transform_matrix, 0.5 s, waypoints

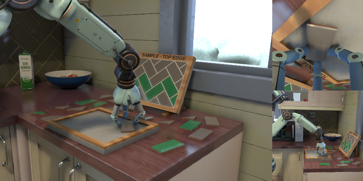R 574 61 45, 20 26 -94, -61 78 9, 37, tips 0 -29 146, 23 19 146, -17 10 143. Base. Camera 86 -689 359, 56 80 -22, 82 -57 1
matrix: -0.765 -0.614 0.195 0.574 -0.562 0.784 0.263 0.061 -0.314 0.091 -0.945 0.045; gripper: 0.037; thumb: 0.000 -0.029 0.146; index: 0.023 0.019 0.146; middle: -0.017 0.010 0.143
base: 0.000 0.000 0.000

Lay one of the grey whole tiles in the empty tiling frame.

matrix: -0.765 -0.614 0.195 0.576 -0.563 0.784 0.262 0.060 -0.314 0.091 -0.945 0.057; gripper: 0.066; thumb: 0.000 -0.041 0.147; index: 0.036 0.020 0.147; middle: -0.036 0.020 0.147
